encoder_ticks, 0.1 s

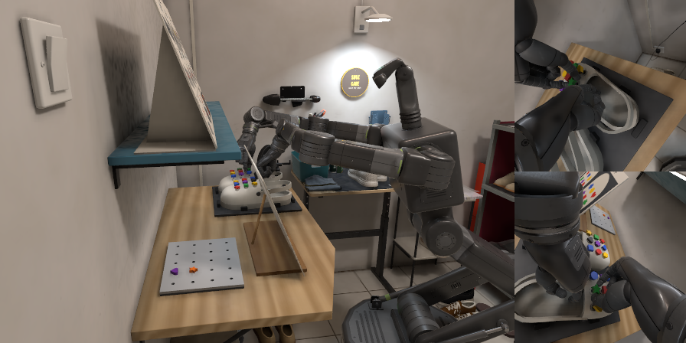R joints 106 29 -77 59 114 -74 -47, 658 -120 107, 2 6 -100, 24 97 6, 7, tips 15 31 125, 15 63 126, 6 43 74, -10 40 66, -22 39 60. L joints 113 -4 -93 71 74 -85 67, 566 -113 54, -18 12 -98, -97 11 20, 0, tips 32 -78 94, 29 -112 120, 5 -40 64, -10 -38 59, -22 -38 54. Torso joints 133. Base. Camera 458 1252 514, 11 -95 -29, -99 -11 -1
3259,2379,1167,2722,3343,1205,1510,7,15,31,125,15,63,126,6,43,74,-10,40,66,-22,39,60,3333,2000,995,2854,2885,1084,2815,0,32,-78,94,29,-112,120,5,-40,64,-10,-38,59,-22,-38,54,133,0,0,2048

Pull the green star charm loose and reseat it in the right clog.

3258,2378,1167,2719,3343,1204,1507,8,13,31,125,15,61,126,7,43,74,-10,40,66,-21,39,60,3331,1998,995,2850,2890,1082,2810,0,32,-78,94,29,-104,123,5,-40,64,-10,-38,59,-22,-38,54,133,0,0,2048
